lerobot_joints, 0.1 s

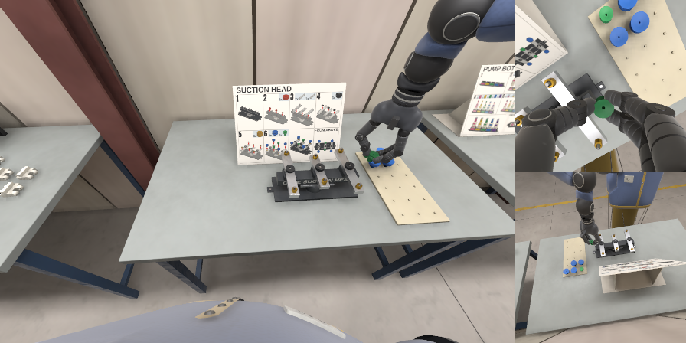R joints 129 48 -122 125 -76 19 -84, 623 -288 160, 1 -2 -100, -41 -91 1, 10, tips 0 -16 175, 15 15 177, -15 18 178. Torso joints 614. Base. Camera 132 6 577, 65 11 -75, 16 -99 -1
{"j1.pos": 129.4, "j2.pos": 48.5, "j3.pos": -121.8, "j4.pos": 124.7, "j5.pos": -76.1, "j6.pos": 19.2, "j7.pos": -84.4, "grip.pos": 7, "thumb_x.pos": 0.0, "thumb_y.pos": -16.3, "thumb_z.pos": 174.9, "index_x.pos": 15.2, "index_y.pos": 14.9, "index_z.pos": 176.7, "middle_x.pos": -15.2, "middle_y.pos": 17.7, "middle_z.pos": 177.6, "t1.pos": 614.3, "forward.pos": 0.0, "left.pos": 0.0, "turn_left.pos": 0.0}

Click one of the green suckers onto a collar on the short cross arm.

{"j1.pos": 130.4, "j2.pos": 44.9, "j3.pos": -119.1, "j4.pos": 128.9, "j5.pos": -74.2, "j6.pos": 22.0, "j7.pos": -76.2, "grip.pos": 0, "thumb_x.pos": 0.0, "thumb_y.pos": 2.5, "thumb_z.pos": 165.3, "index_x.pos": 15.2, "index_y.pos": 1.3, "index_z.pos": 170.7, "middle_x.pos": -15.2, "middle_y.pos": -1.6, "middle_z.pos": 169.8, "t1.pos": 613.8, "forward.pos": -0.1, "left.pos": 0.0, "turn_left.pos": 0.0}
